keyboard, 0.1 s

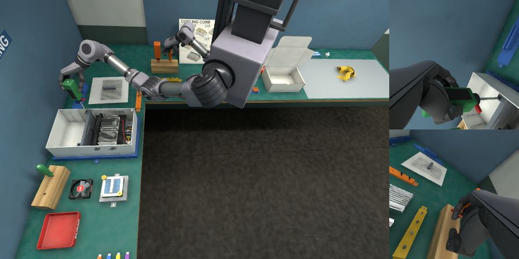R -91 901 1157, 0 100 1, -99 -1 12, 8, tips 15 30 108, 22 62 110, 5 44 74, -11 40 66, -27 37 60. L -518 779 706, -6 84 -55, 99 -1 -13, 35, tips 11 -22 124, 23 -71 125, 5 -72 125, -13 -73 121, -33 -70 110. Base. Camera 1067, 7 84 54, 100 -8 0

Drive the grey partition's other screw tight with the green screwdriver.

L> x15
